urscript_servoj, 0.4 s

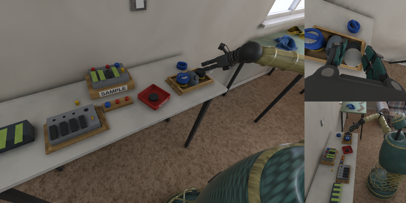R joints 133 80 64 135 68 70 58, 643 -366 120, 72 0 -70, 0 -100 0, 52. Torso joints 420. Base. Camera 189 288 568, 58 -37 -73, -49 -87 5
servoj([2.3172, 1.4044, 1.1107, 2.3550, 1.1876, 1.2213, 1.0161])
rq_move(136)
set_torso([0.420])
set_base([0.000, 0.000, 0.0000])

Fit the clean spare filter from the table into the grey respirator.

servoj([2.2809, 1.3529, 1.0854, 2.2977, 1.1501, 1.1704, 1.0394])
rq_move(145)
set_base([0.000, 0.000, 0.0001])
